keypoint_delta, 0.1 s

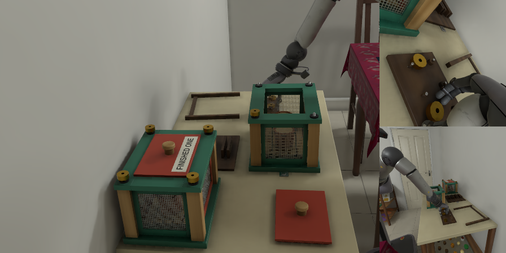R 230 639 1425, 0 100 0, -99 0 -17, 36, tips 13 15 104, 20 64 105, 6 64 105, -8 34 56. Base. Camera 661, -4 44 90, 100 9 0

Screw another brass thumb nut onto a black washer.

R500500500496500500506500502t500504500i500497500m500496500r500500499 B500500500
